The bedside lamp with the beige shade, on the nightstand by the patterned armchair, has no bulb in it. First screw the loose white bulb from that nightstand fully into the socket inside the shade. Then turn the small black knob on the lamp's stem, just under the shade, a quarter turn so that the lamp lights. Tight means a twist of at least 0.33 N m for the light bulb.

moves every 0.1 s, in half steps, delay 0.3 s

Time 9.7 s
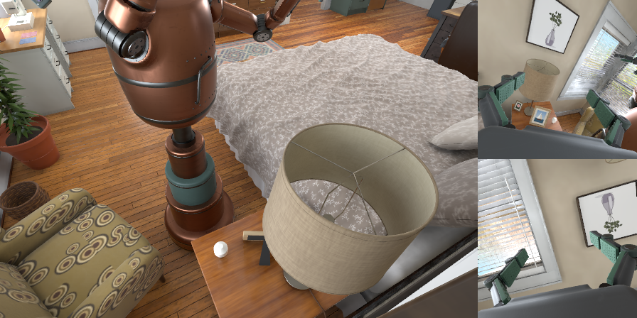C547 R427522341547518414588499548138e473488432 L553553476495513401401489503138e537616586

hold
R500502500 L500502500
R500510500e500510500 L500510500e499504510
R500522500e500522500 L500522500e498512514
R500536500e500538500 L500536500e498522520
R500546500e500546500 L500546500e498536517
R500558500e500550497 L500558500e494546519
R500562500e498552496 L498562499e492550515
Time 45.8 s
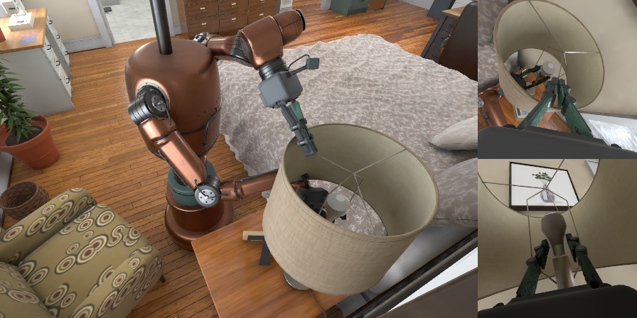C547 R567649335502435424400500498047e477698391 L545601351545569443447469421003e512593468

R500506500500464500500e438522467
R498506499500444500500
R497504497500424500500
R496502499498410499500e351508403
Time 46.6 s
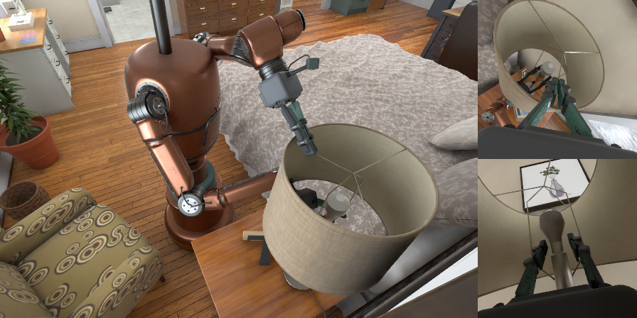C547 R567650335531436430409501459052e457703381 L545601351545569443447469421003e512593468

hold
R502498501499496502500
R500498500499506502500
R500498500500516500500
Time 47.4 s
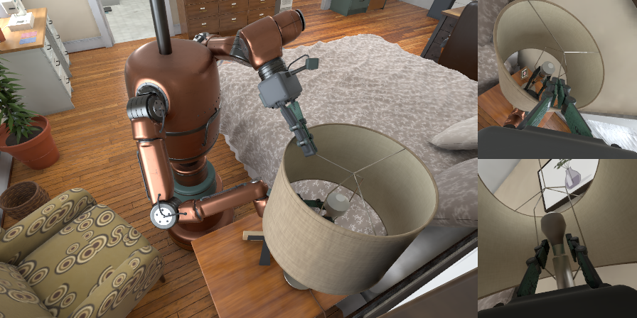C547 R567649335557436448432500426043e440699368 L545601351545569443447469421003e512592468

R501498498502590501500
R500498500502580501500
R500498500502558501500
R499498502502534501510
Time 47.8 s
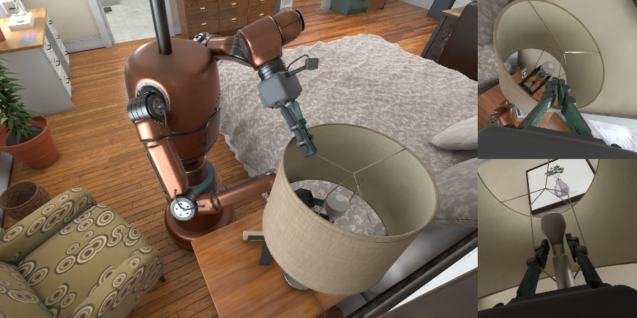C547 R567649335531435430409500459043e457703380 L545601351545569443447470421003e512592468

R497498500502514501509
R497498500503502500500
R499502502501492498500
R502506501500484500500
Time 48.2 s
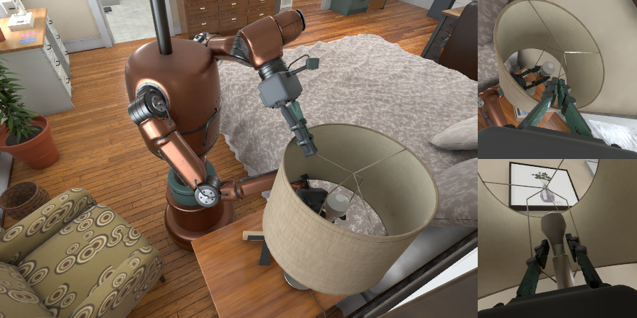C547 R567649335503435424400500497044e476699391 L545601351545569443447469421003e512592468

R500508500500466500500e437522466
R497508497500444500500e401528445
R497504497500422500500e366524419
R497500500499410502500
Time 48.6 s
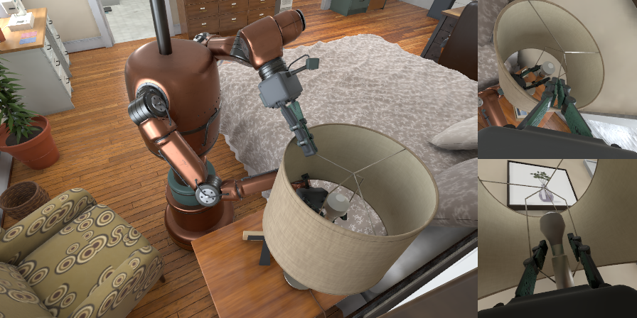C547 R567649335504436423400500495052e475699391 L545601351545569443447469421003e512593468

R497496503497408500500
R499492504497416500500
R500492503499436502500
R500492503499460502500
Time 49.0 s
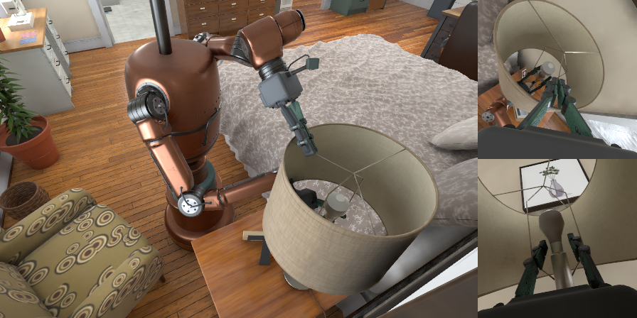C547 R567651334532436430409501459052e457703380 L545601351545569443447469421003e512593468

hold
hold
R500496500500498500500
hold
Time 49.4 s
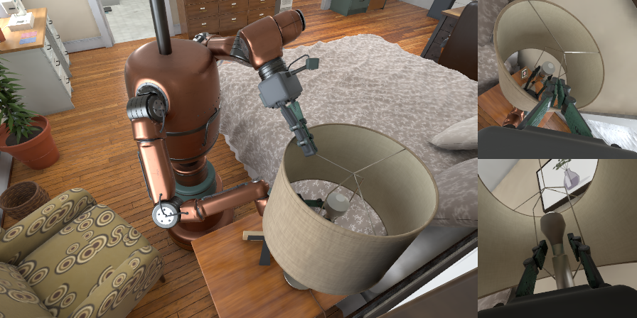C547 R567649335557436448433500426052e440699368 L545601351545569443447469421003e512593468

hold
R499500502500502500475
R499500502500504500500
R499500502500508500500
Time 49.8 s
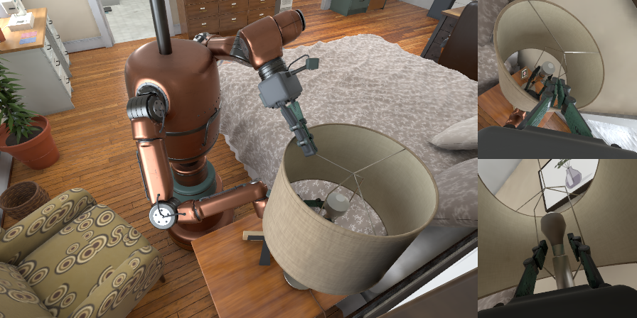C547 R567649335558436450435500424052e438698367 L545601351545569443447469421003e512592468

R500498500500516500500
R500498500500536500500e549518535
R500498500498558499500
R501498498498580499500
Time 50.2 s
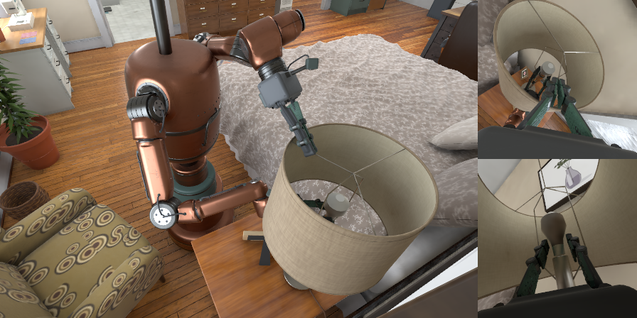C547 R567649335558436449434500425044e439699367 L545601351545569443447469421003e512592468

R501500498500592500500
R501500498502592501500e651486592
R500498500503582500500
R499498502503558500500
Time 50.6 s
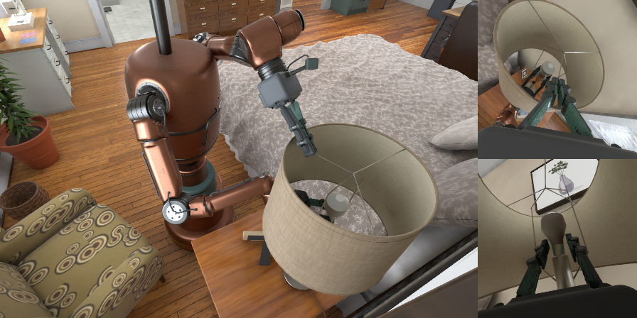C547 R567649335541435436416500446043e450702376 L545601351545569443447470421003e512592468

R499498502503534500510
R499498502503512500508
R497500500
R497502500500492500500
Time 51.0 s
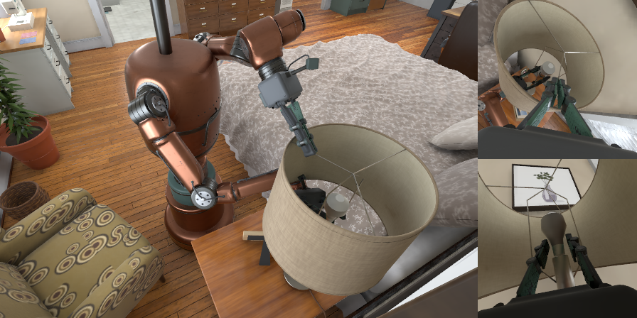C547 R567649335506435424400500492043e474699390 L545601351545569443447469421003e512592468

R497504500500484500510
R497508497500464500500
R498508499500444500504e402532448
R497504497500422500500e367526421
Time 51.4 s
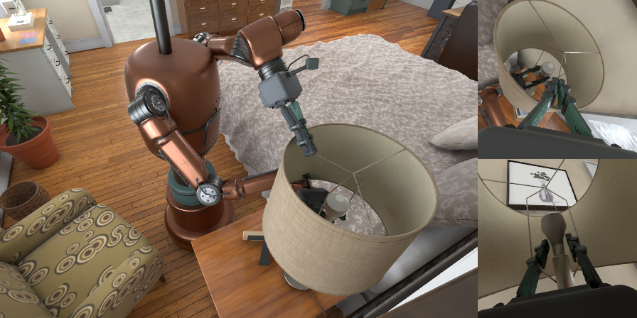C547 R567649335502436423400500498043e477698391 L545601351545569443447469421003e512593468

R497500500500410500500
R497496503500408500500
R499492504499414502500
R500490506499436502500e410464424
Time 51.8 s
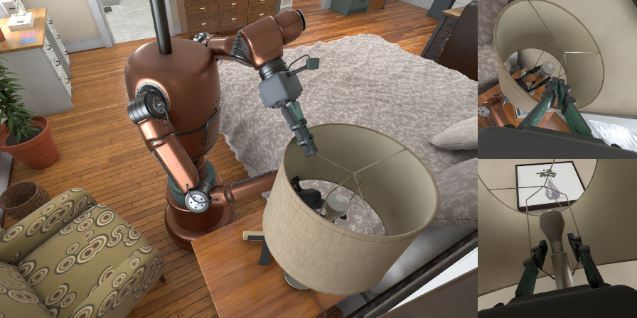C547 R567651335522436426404500471051e463703385 L545601351545569443447469421003e512593468

R500492503499460502476e446470447
hold
R502498501498496499500
R500498500498506499500
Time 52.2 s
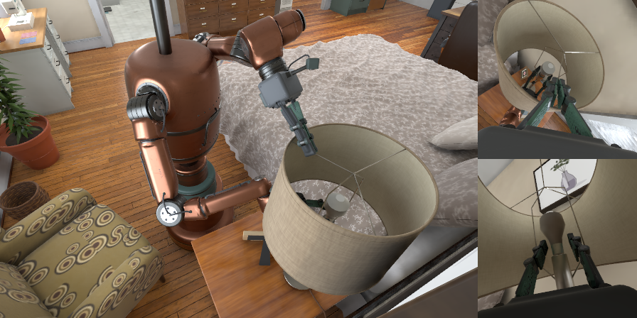C547 R566650335554436445429500430051e441700369 L545601351545569443447469421003e512593468

R500498500500516500500
R500498500500536500500
R500498500500560500500
R500498500500580500500
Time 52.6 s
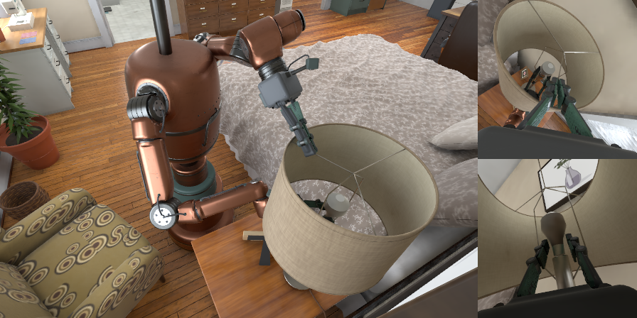C547 R567649335557436449433500426043e440699367 L545601351545569443447469421003e512592468

R501498498500592500500e644508597
R500498500502590501500
R500498500502582501500
R499498502502558501500
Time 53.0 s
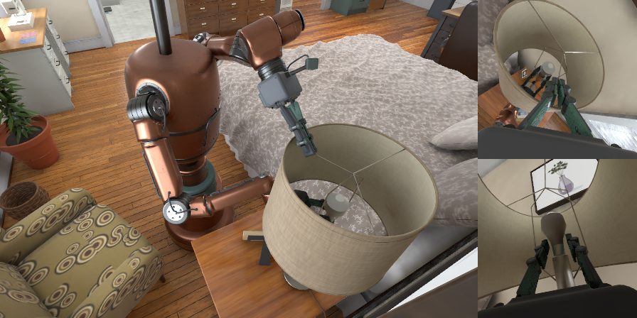C547 R567649335536435433412500452043e457703380 L545601351545569443447470421003e512592468

R499498502502534501510
R499498502502512501508
R497500500502500501500
R499502502500492500500
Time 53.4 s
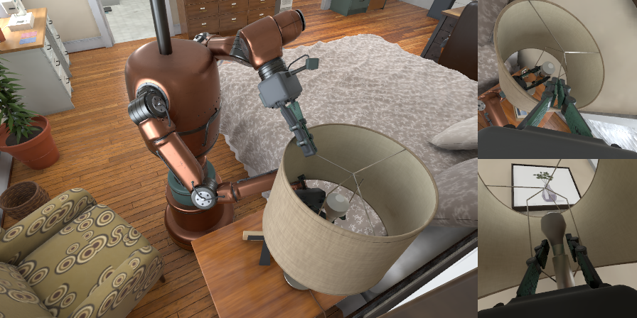C547 R567649335506435424400500492043e474699390 L545601351545569443447469421003e512592468

R500506500500484500500
R500506500500466500500e441520467
R498508499500444500500
R497504497500422500500
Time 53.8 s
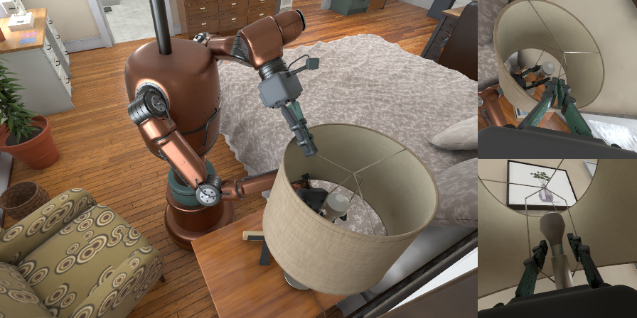C547 R567649335502436423400500497051e476699391 L545601351545569443447469421003e512592468

R497502500500410500500e349508405
R497496503499408502500
R499492504499416502500
R499490504499436502500
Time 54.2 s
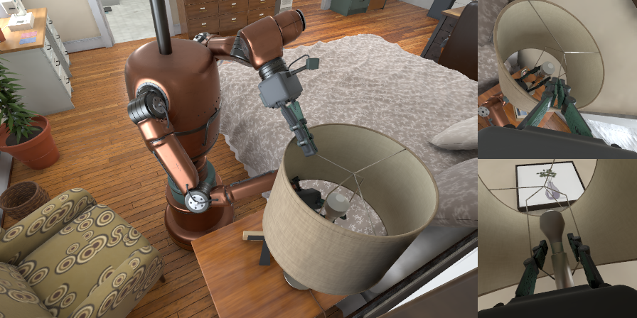C547 R567651335522436426404500471051e463703385 L545601351545569443447469421003e512593468

R500490503500460500500
hold
hold
hold
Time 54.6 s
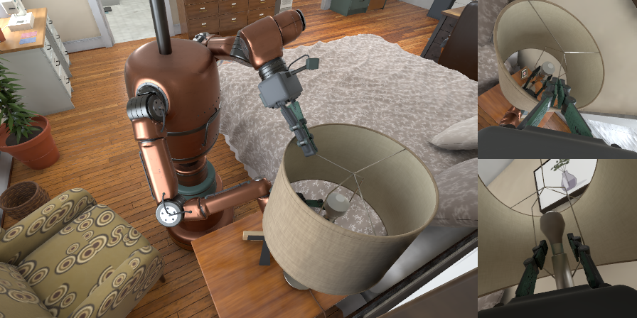C547 R566650335554436445429500430051e441700369 L545601351545569443447469421003e512593468

hold
R500500500498500499476
R500500500498502499500
R500500500500508500500
R500500503500516500500
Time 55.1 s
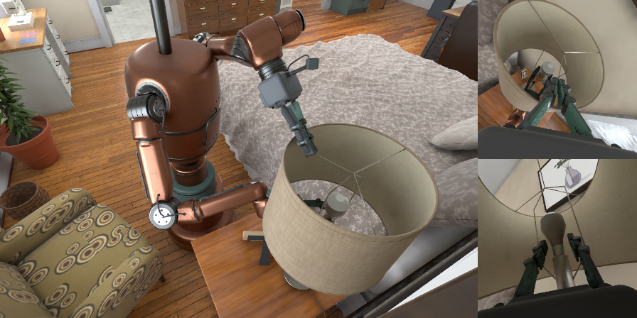C547 R567649335558436450435500424051e439698367 L545601351545569443447469421003e512592468

R499500502500536500500
R500500500500558500500
R500500500500580500500e620524584
R500500500500592500500
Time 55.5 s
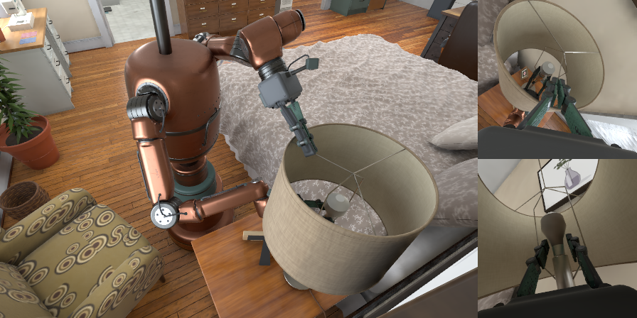C547 R567649335556436448432500427044e440699368 L545601351545569443447469421003e512592468

R500500500502592501500
R500500500502582501500
R499500502503558500500
R499500502503534500510
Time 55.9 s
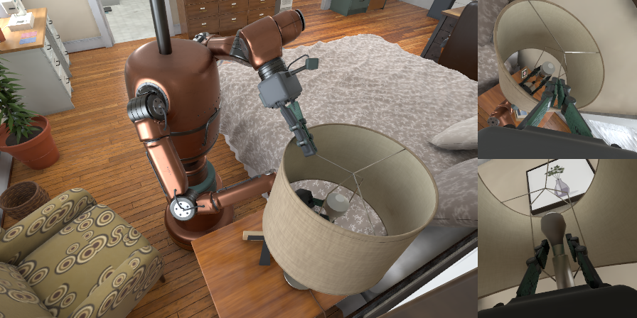C547 R567649335531435431409500459043e457703380 L545601351545569443447469421003e512592468

R499500502503512500508
R497500500502500501500
R499500502502492501500
R500502500500484500500e470510482
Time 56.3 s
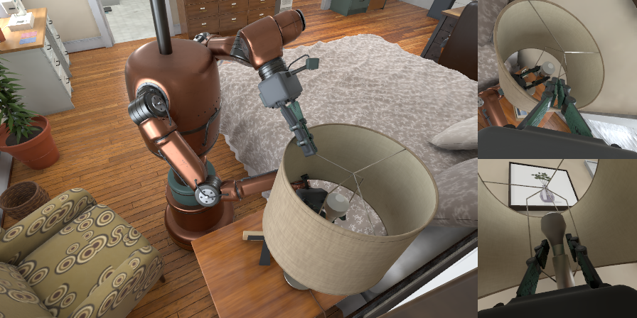C547 R567650335501435424400500498045e477698392 L545601351545569443447469421003e512592468

R500506500500466500500
R498508499500444500500
R497504497500422500500e366526422
R497500500498408499500
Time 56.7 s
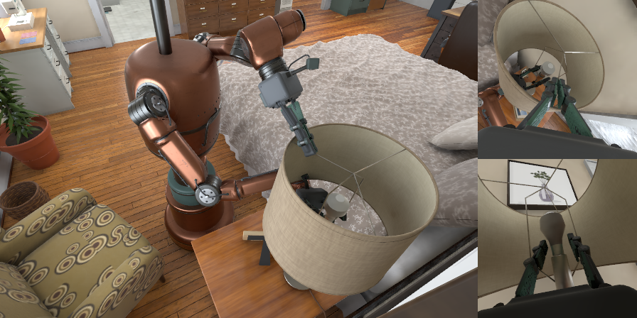C547 R567650335504436423400500495051e475699391 L545601351545569443447469421003e512592468

R497494503497408500500
R499494504499416502500
R499492504499438502500
R500492503499460502476
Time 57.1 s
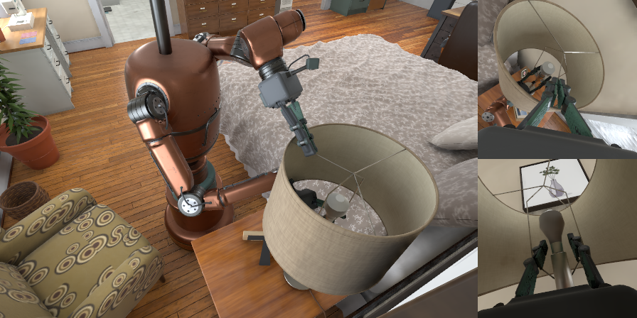C547 R567651334531436430409501459051e457703381 L545601351545569443447469421003e512592468

hold
R500496500500496500500
R500498500500506500500
R500498500500516500500e520506510
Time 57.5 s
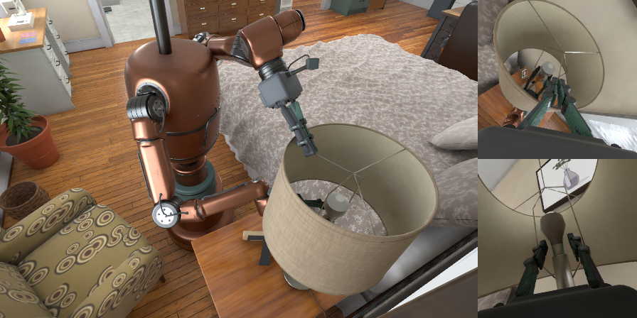C547 R567650335557436449434500425048e439699367 L545601351545569443447469421003e512592468

R500498500500536500500
R500498500498558499500
R501498498498580499500
R503498500500592500500
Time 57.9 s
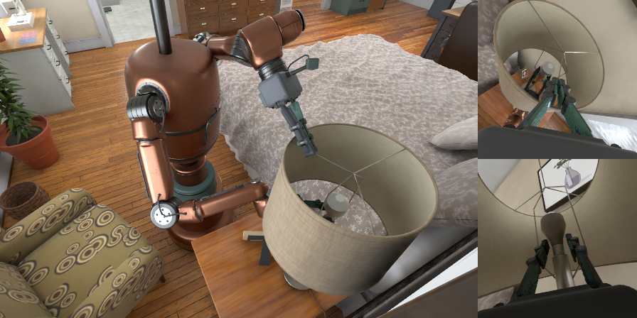C547 R567650335557436448432500426043e440699368 L545601351545569443447469421003e512592468

R502498501502592501500e652488594
R502498501503582500500
R499498502503558500500
R499498502503534500510
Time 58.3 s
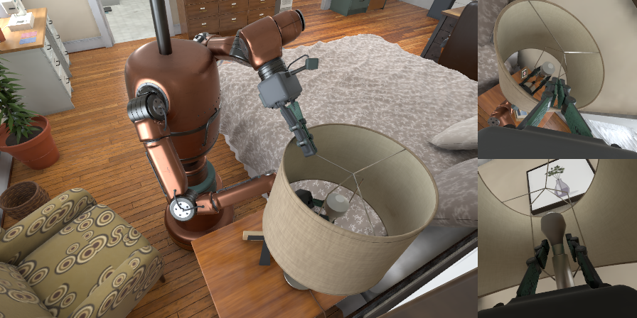C547 R567650335532435431409500458043e457703380 L545601351545569443447470421003e512592468

R497498500503512500509
hold
R500502500500492500500
R500504500500484500500
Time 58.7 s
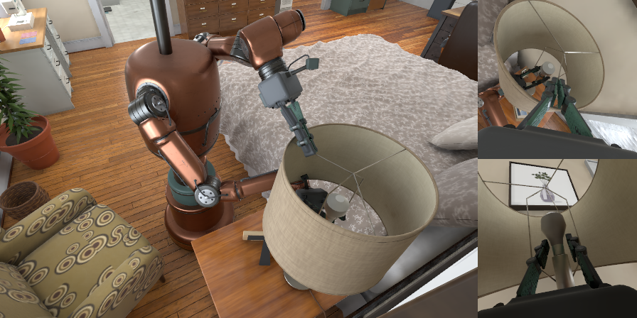C547 R567650335503435424400500497043e476698391 L545601351545569443447469421003e512592468

R500508500500466500500
R498506499500444500500e403530450
R497504497500424500500
R497500500497410500500e348508401
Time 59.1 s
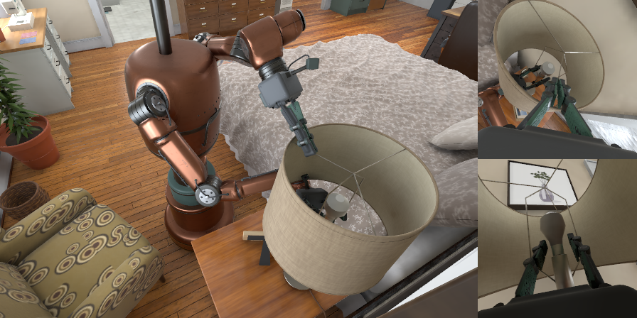C547 R567650335504436423400500495052e475699391 L545601351545569443447469421003e512592468

R497496503499408502500
R499492504499414502500
R499492504499436502500
R500492503499460502500
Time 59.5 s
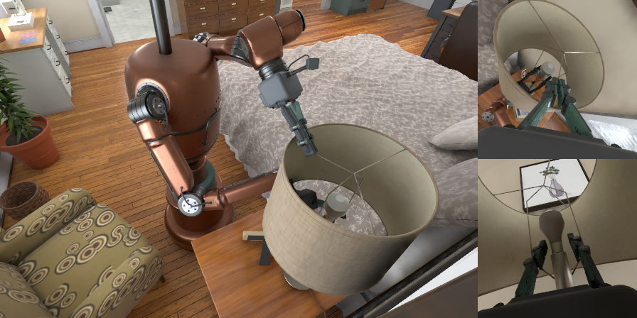C547 R567651334531436430409501459052e457703381 L545601351545569443447469421003e512593468

hold
hold
hold
hold
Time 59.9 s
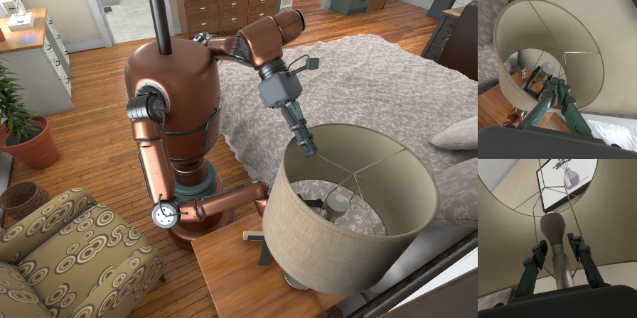C547 R567650335557436448433500426052e439699367 L545601351545569443447469421003e512593468

hold
R499498502500500500475
R499498502498502499500
R499500502501508498500
R500500500500516500500
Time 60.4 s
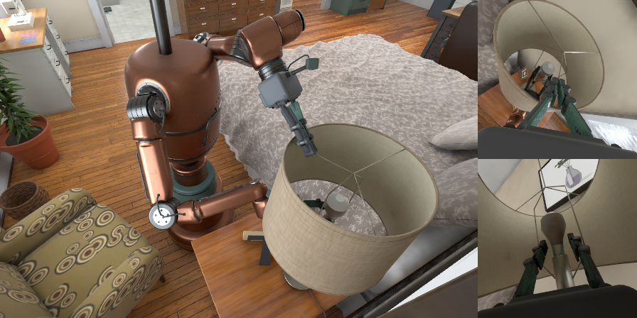C547 R567650335559436450435500424052e438698367 L545601351545569443447469421003e512592468

R500500500500536500500e549518538
R500500500500558500500
R501500498500582500500
R503500500500592500500e648510598
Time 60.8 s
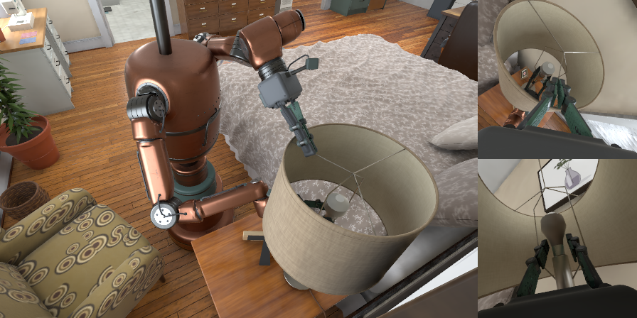C547 R567649335556436448432500427044e440699368 L545601351545569443447469421003e512592468

R503500500502592501500
R502500501503582500500
R500500500503558500500 L499500502
R499500502503534500510
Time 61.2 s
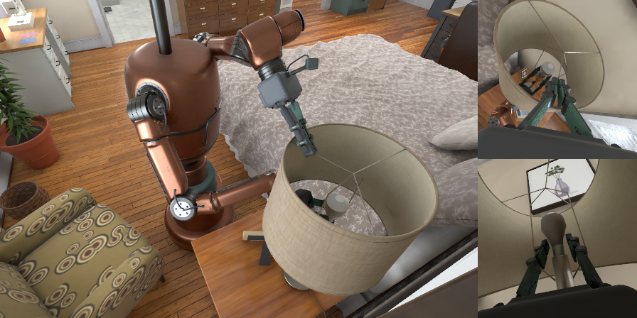C547 R567650335532435431409500459044e457703380 L545601351545569443447470421003e512592468

R497500500503512500508
hold
R499502502500492500500
R500504500500484500500
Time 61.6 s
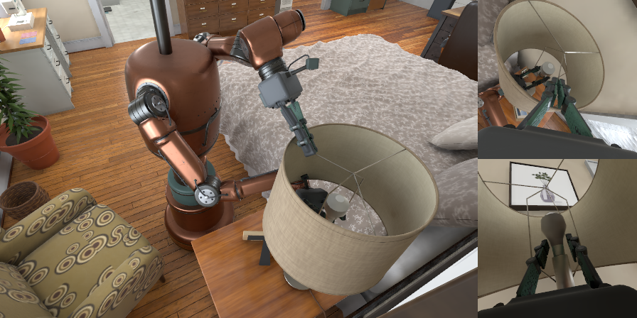C547 R567650335503435424400500497044e476699391 L545601351545569443447469421003e512592468

R500508500500464500500e438522464
R498506499500444500500e404528445
R498504499500424500500
R497500500498410499500e352508405
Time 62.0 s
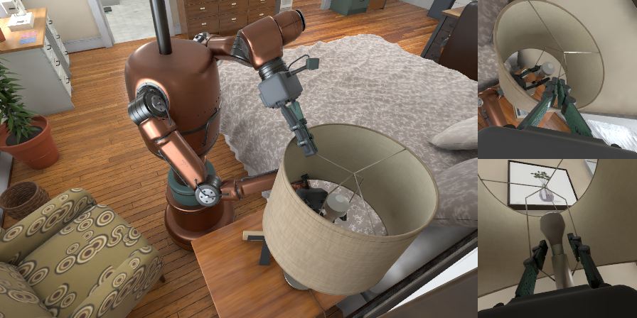C547 R567650335506436424400500493052e473700390 L545601351545569443447469421003e512593468

R497496503498408499500
R497492503499414502500
R499490504499438502500
R500490503499460502476
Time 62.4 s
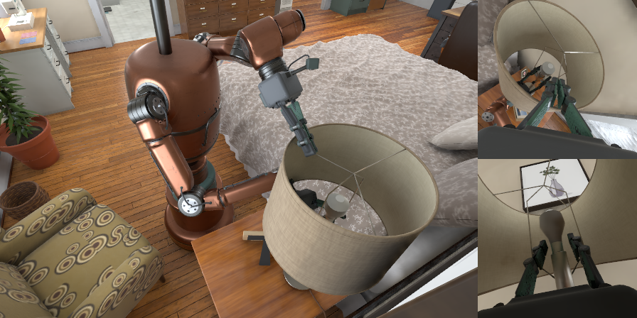C547 R567651335531436430409501459052e457703381 L545601351545569443447469421003e512593468

hold
R500498500499496502500
R500498500500506500500
R499498502500516500500
